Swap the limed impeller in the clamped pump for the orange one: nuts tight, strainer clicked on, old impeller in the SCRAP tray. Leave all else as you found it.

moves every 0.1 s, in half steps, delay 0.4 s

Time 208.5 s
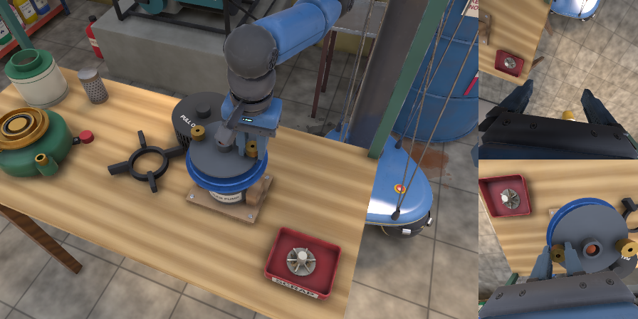C553 R501633356500600501406500535027e542591423 L590597320500600500599500485094e632563384

R500498503500412500500
R501500501500394500500
R500500500500390500500
R500500500500390500500
R500500500501390499500
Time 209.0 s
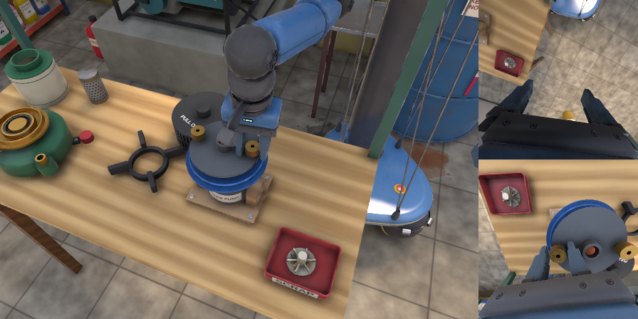C553 R501633356500600501401500516036e542591423 L590597320500600500599500485094e632563384

R500498500501390499500
R500498500499390499500
R501500501499390499500
R501500501501390499500
R500498500501390499500
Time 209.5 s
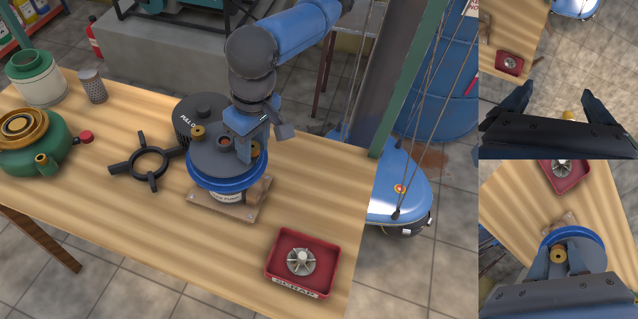C553 R501633356499600501436500423036e542591423 L590597320500600500599500485094e632563384

R500498500500390500500
R500500500500390500500
R501500501500390500500
R501498501500390497500
R499500501501390499500
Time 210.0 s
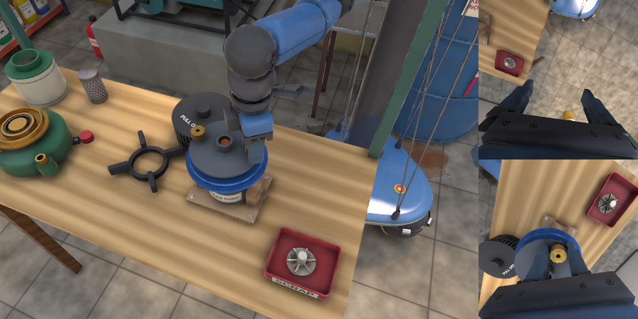C553 R501633356500600501534501406036e542591422 L590597320500600500599500485094e632563384

R499500501500390500500
R500500500500390500500
R500498500500390500500
R500498500500390500500
R501500501501390499500
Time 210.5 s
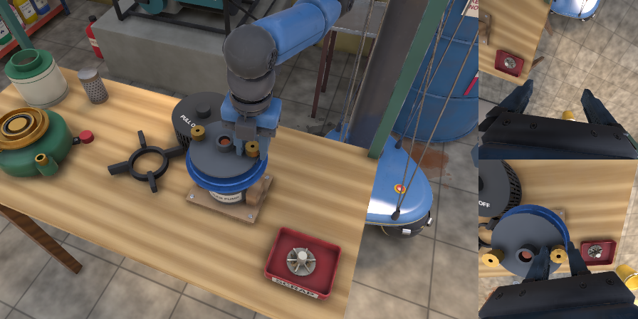C553 R501633356500600501598500482036e541591423 L590597320500600500599500485094e632563384

R501500501501398499464
R500498500499436499500
hold
hold
R501500501500500500500
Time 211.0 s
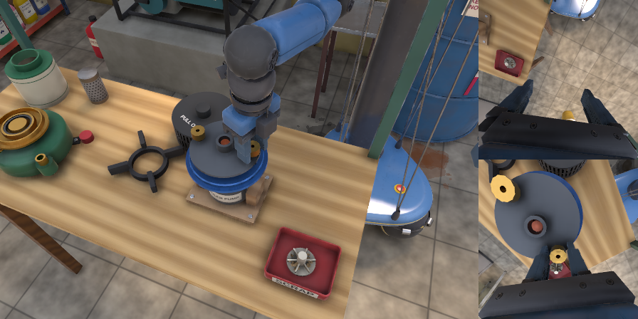C553 R501633356500600501566499575036e542591422 L590597320500600500599500485094e632563384

hold
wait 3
R501500501501546501500
R501500501501592501500
R501500501500608500500
R500500500500610500500
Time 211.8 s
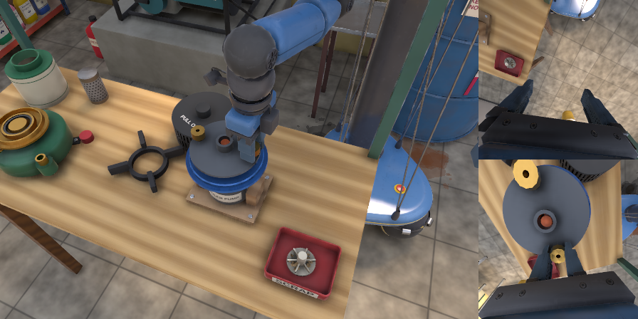C553 R501633356500600501550499586027e542591423 L590597320500600500599500485094e632563384

R500500500501610501500
R500500500501610501500
R500500500501610501500
R500500500500610503500
R500500500500612503500
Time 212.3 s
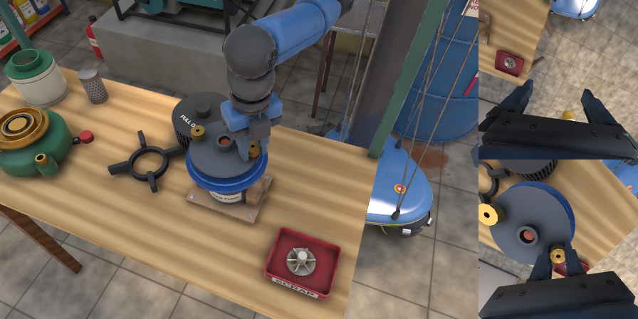C553 R501633356500600501592499538027e541591423 L590597320500600500599500485094e632563384

R500500500501610501500
R499500501501610501500
R499500501501610501500
R499500501501610501500
R499500501501610501500
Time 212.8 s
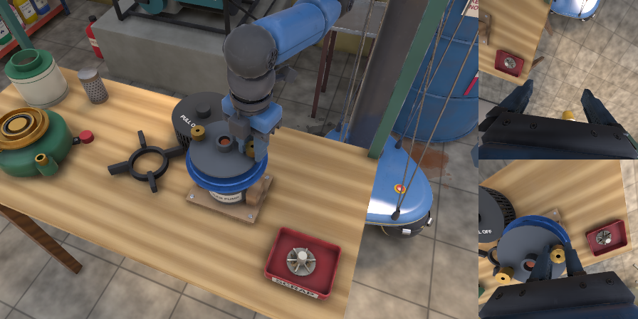C553 R501633356501600500573500431027e542591423 L590597320500600500599500485094e632563384

R499500501501610501500
R499500501501608501500
R499500501501594501500
R499500501501578501500
R499500501501572501500
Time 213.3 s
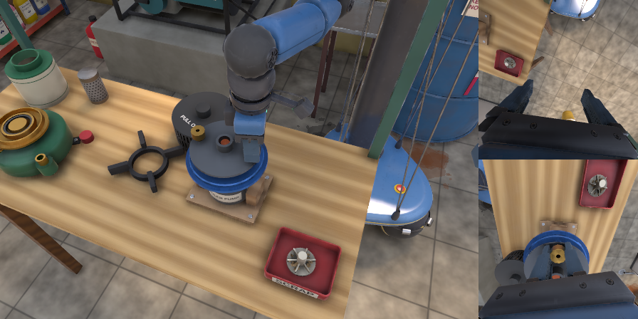C553 R501633356500600500478500403027e542592423 L590597320500600500599500485094e632563384

R500500503503570500500
R500500503501570501500
R500500503501566501500
R499500501500544500500
R500500500
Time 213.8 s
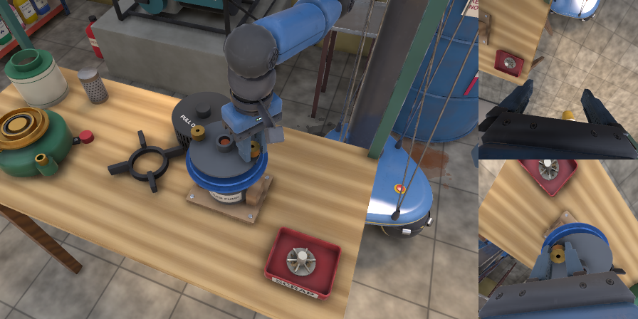C553 R501633356500600500412500452027e542592423 L590597320500600500599500485094e632563384

hold
hold
R500500500500500500517
hold
hold
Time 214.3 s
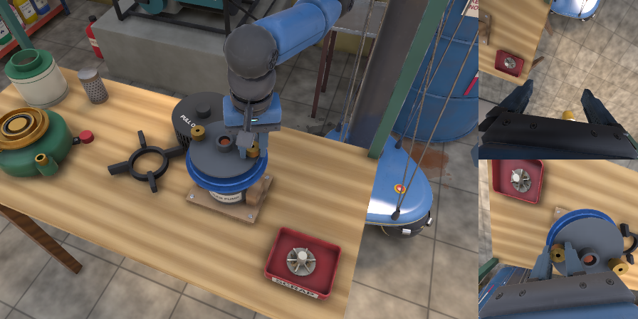C553 R501633357500600501400500494027e542591423 L590597320500600500599500485094e632563384

hold
hold
hold
hold
hold
R500476500
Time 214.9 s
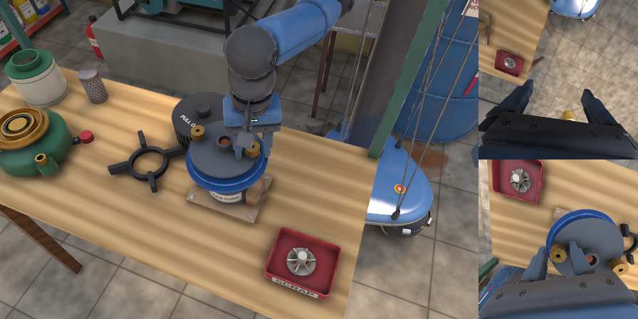C553 R501634356500600501400500494044e542591423 L590597320500600500599500485094e632563384

R497456506499496501515
R482462530497468506500
R465482560497438509500
R456498579497424511500
R449508586498418514500
R447514588500414517500
R449518586502414518500
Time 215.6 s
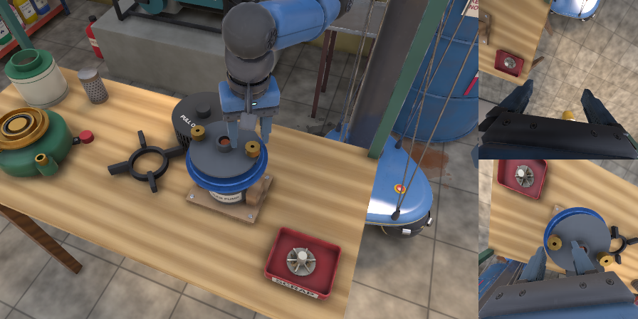C553 R498627361497600499403497478056e541592424 L590597320500600500599500485094e632563384

R452520586506414520500
R451524583508414521500
R453530582509416522500
R454538581511418524500
R458550571512420522500
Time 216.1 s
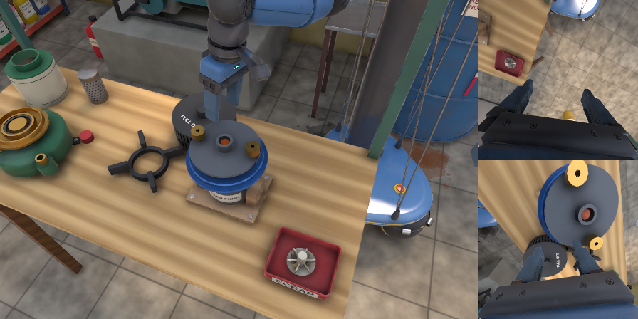C553 R484630384486599491448485416059e545600441 L590597320500600500599500485094e632563384

R465556558515424522500
R478552535512440519500
R492544514509460514500
R499524504504480507500
hold
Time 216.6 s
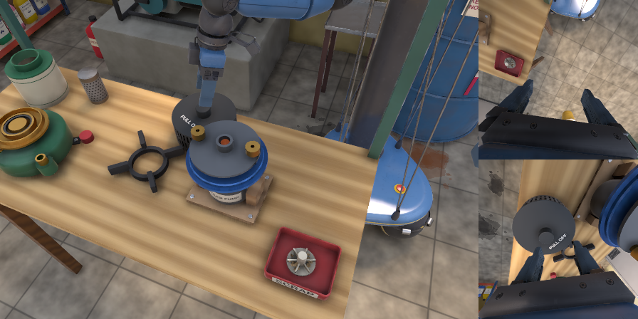C553 R472641405475596485525491404059e552604454 L590597320500600500599500485094e632563384

R500498500501498501500
hold
hold
R500516500
R500532500
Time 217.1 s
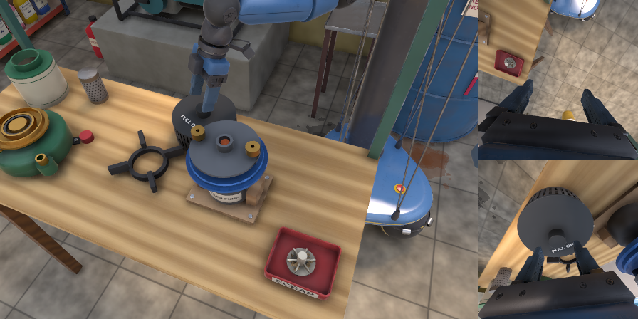C553 R470648409471594483550500413059e556605458 L590597320500600500599500485094e632563384

R500538500
R499534501
R499520501
R500506500
hold
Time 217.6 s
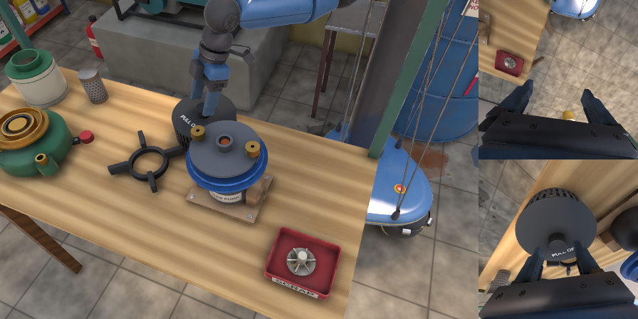C553 R470653409470594483550500413059e556605458 L590597320500600500599500485094e632563384

R500500500500502500460
R500500500500502500460
R500498500500500500460
hold
R501500501500500500460
R501500501500500500460
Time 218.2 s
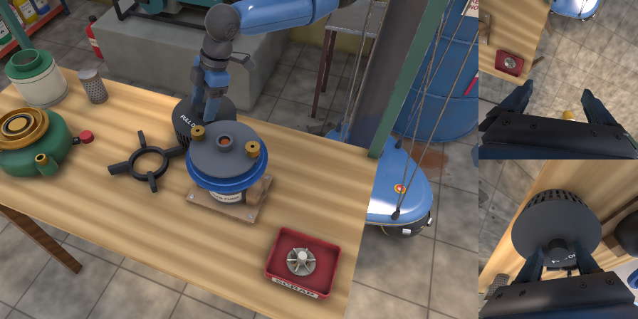C553 R469657409470594483550500413059e556605458 L590597320500600500599500485094e632563384

hold
hold
hold
R500500500
hold
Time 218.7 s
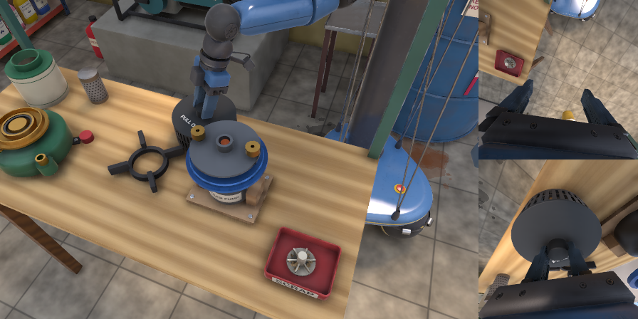C553 R469657409470594483549500413037e556605458 L590597320500600500599500485094e632563384

hold
R500488500
R500472500
R501444499499496501500
R504420498499492501500
R513404498500490500500
R521396495500490500500
R531398491500490500500
R539402488501488499500
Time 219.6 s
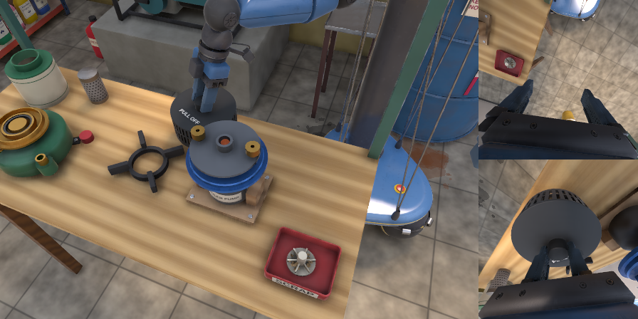C553 R470648408471594482551500414037e556605458 L590597320500600500599500485094e632563384

R549406483500488500500
R559412478499490501500
R567420473495488506500
R571428463489488512500
R571438448486488515500
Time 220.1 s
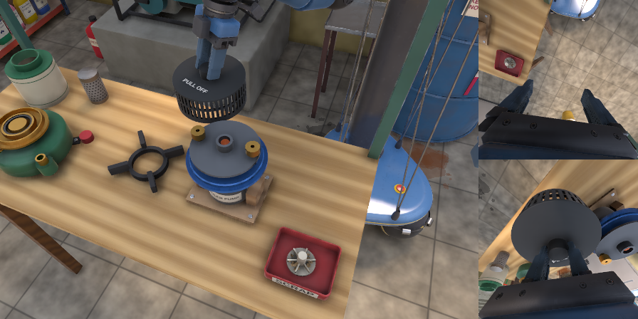C553 R478622406473594480560500420037e553604456 L590597320500600500599500485094e632563384

R563448433486488512500
R536462415492488506500
R506476404497488500500
R479490400503488494500
R460502405507490493500
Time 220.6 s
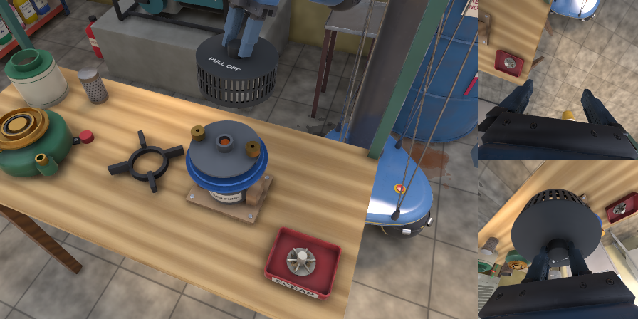C553 R495603396467590470568500427037e556605454 L590597320500600500599500485094e632563384

R452516414512490490500
R455526428515490490500
R470532456510492493500
R487534479503494497500
R496520493
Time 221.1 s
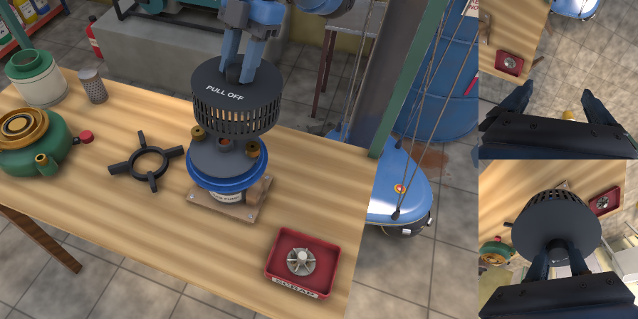C553 R494599373472591468575499433037e547600438 L590597320500600500599500485094e632563384

hold
R500498503
hold
R501498501
hold
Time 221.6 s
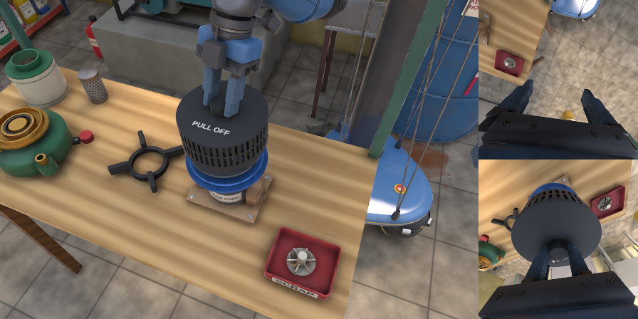C553 R487607361480594473579500438037e540595430 L590597320500600500599500485094e632563384

R501498501
R500502500
R500514500
R500530500
R500544500
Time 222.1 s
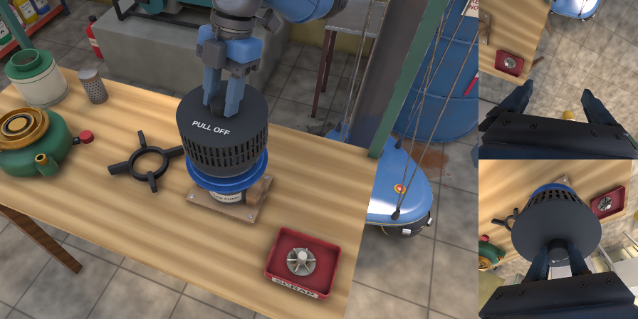C553 R487608361480594473579500438037e541595430 L590597320500600500599500485094e632563384

R501550501
R501546501
R501536501
R500528503
R500522503
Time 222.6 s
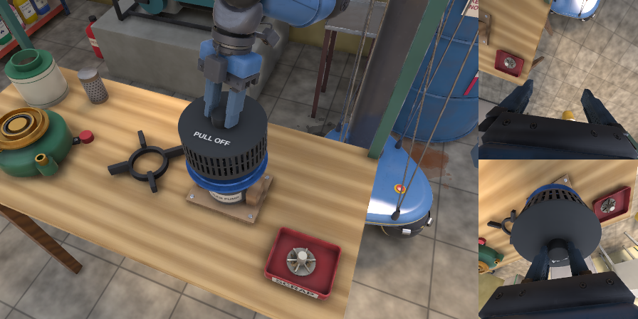C553 R486616361480594473579500438037e542596432 L590597320500600500599500485094e632563384

R501522501
R501530501
R501534501
R501536501
hold
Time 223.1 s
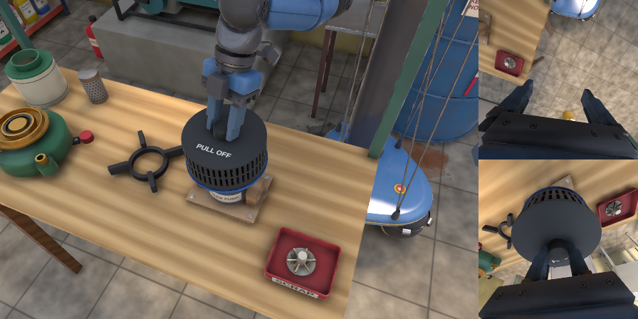C553 R486623361479594473579500438037e544598435 L590597320500600500599500485094e632563384

hold
R501514501
R501496501
R501492501
R501494501501500499513
hold
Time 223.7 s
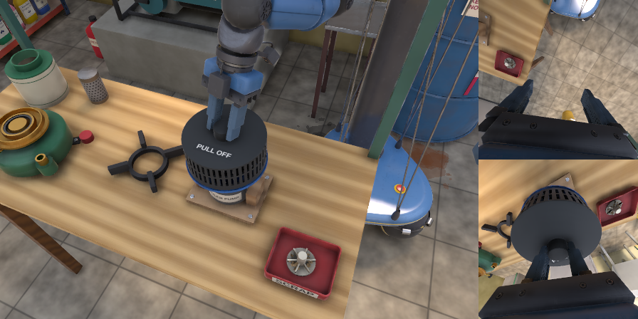C553 R486623361478593471579500438037e545598436 L591597321500600500599500485094e632563384

hold
hold
hold
hold
hold
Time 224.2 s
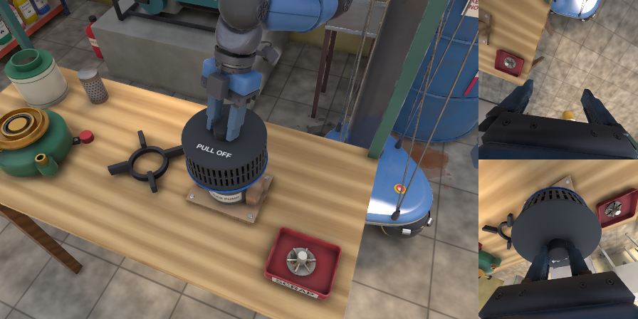C553 R486623361479594473579500438037e544598435 L590597320500600500599500485094e632563384

hold
R500478500
R504458504500500500540
R522456526499500501540
R540464551496500504540
R550466564495500506540
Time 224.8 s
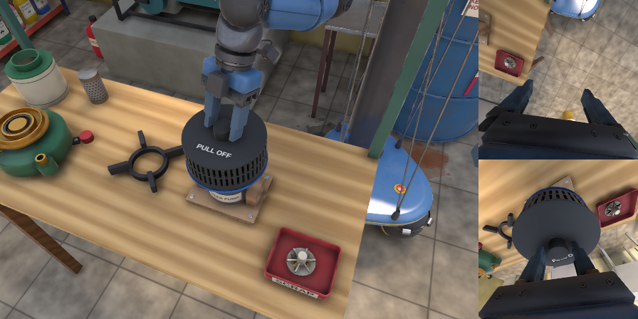C553 R487623361479594473579500438050e544598435 L590597320500600500599500485094e632563384

R551466565496500504534
R541474553496500502500
R527484536496500502500
R512494517
hold
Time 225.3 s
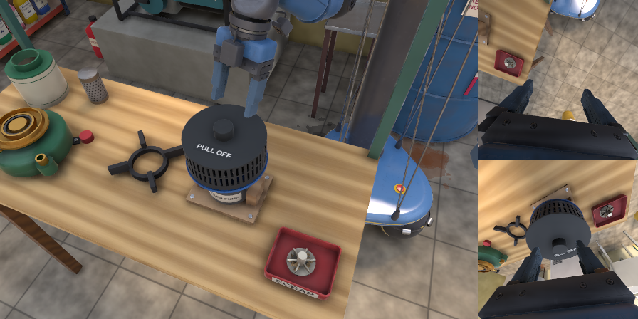C553 R494612370477593470579500438074e549601441 L590597320500600500599500485094e632563384

R500500500
hold
hold
hold
hold
